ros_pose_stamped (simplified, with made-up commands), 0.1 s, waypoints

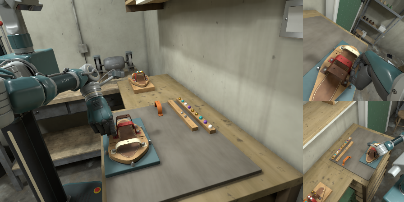R 414 -247 60, 18 5 -98, 31 -95 1, 1, tips 18 34 107, 19 55 108, 7 44 67, -10 42 59, -21 40 54. Base. Camera 559 -780 415, -1 91 -41, 100 -2 -8
pose: {position: {x: 0.4140, y: -0.2466, z: 0.0603}, orientation: {x: -0.983, y: -0.157, z: -0.094, w: 0.011}}
gripper: {position: 0.0008}
thumb: {thumb_x: 0.0177, thumb_y: 0.0338, thumb_z: 0.1067}
index: {index_x: 0.0186, index_y: 0.0551, index_z: 0.1083}
middle: {middle_x: 0.0067, middle_y: 0.0441, middle_z: 0.0667}
ring: {ring_x: -0.0100, ring_y: 0.0417, ring_z: 0.0593}
little: {little_x: -0.0213, little_y: 0.0404, little_z: 0.0536}
base: {forward: 0.0000, left: 0.0000, turn_left: 0.000}

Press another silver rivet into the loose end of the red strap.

pose: {position: {x: 0.4141, y: -0.2468, z: 0.0500}, orientation: {x: -0.983, y: -0.157, z: -0.094, w: 0.009}}
gripper: {position: 0.0000}
thumb: {thumb_x: 0.0176, thumb_y: 0.0349, thumb_z: 0.1057}
index: {index_x: 0.0198, index_y: 0.0520, index_z: 0.1065}
middle: {middle_x: 0.0067, middle_y: 0.0440, middle_z: 0.0667}
ring: {ring_x: -0.0101, ring_y: 0.0422, ring_z: 0.0587}
little: {little_x: -0.0213, little_y: 0.0407, little_z: 0.0529}
base: {forward: -0.0004, left: -0.0007, turn_left: 0.000}
